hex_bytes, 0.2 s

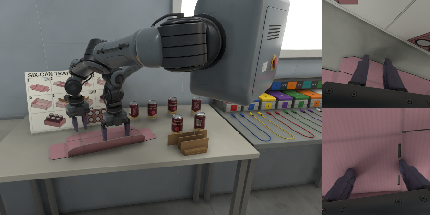R -196 496 891, 0 100 0, 87 0 49, 93. L -377 480 953, 3 100 2, 80 -4 60, 32. Base. Camera 511, 1 36 93, 100 -2 0

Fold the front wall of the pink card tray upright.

8138068008097FF82600083684780F80280184BA8D800800800
